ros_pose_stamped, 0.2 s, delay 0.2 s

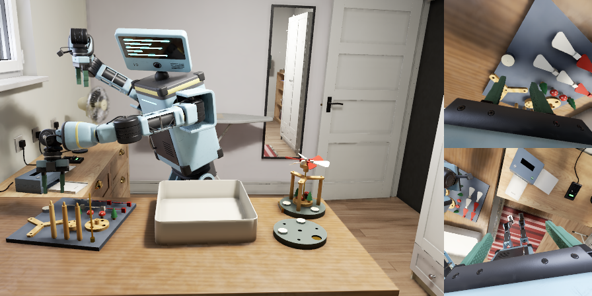R 412 -132 490, 0 0 -100, 0 -100 0, 110. L 627 175 104, 10 28 -96, -93 37 1, 50. Base. Camera 864 1630 666, -56 -78 -27, -82 58 3
right_pose: {position: {x: 0.4121, y: -0.1322, z: 0.4899}, orientation: {x: -1.000, y: -0.001, z: 0.001, w: 0.000}}
right_gripper: {position: 0.1100}
left_pose: {position: {x: 0.6273, y: 0.1751, z: 0.1045}, orientation: {x: -0.554, y: 0.819, z: 0.087, w: 0.122}}
left_gripper: {position: 0.0504}
base: {forward: 0.0000, left: 0.0000, turn_left: 0.000}

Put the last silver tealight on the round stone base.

right_pose: {position: {x: 0.4120, y: -0.1318, z: 0.4901}, orientation: {x: -1.000, y: -0.001, z: 0.000, w: 0.000}}
left_pose: {position: {x: 0.6540, y: 0.1566, z: 0.0744}, orientation: {x: -0.529, y: 0.835, z: 0.079, w: 0.126}}
base: {forward: -0.0001, left: -0.0001, turn_left: 0.000}
